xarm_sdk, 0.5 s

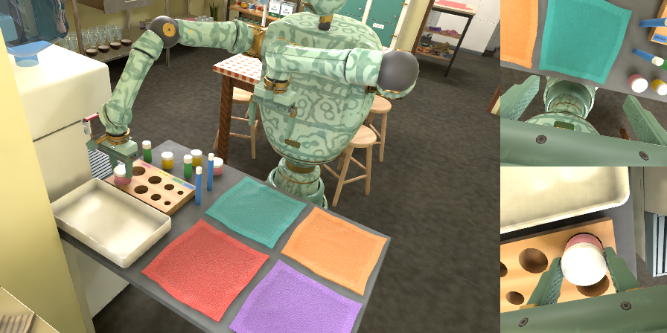R 553 -418 68, 1 0 -100, 0 -100 0, 53. L 348 -14 296, 0 0 -100, 0 -100 0, 110. Base. Camera 1211 352 816, -73 -35 -58, -50 86 11
right.set_servo_cartesian([552.7, -418.0, 68.5, 179.9, -0.5, -0.2])
right.set_gripper_position(409)
left.set_servo_cartesian([348.4, -13.5, 296.2, -180.0, 0.1, 0.0])
left.set_gripper_position(850)
base.move(0.0, 0.0, 0.0)

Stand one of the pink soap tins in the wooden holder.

right.set_servo_cartesian([552.8, -418.4, 66.9, 179.9, -0.6, -0.2])
right.set_gripper_position(380)
left.set_servo_cartesian([348.5, -13.6, 296.4, -180.0, 0.0, 0.0])
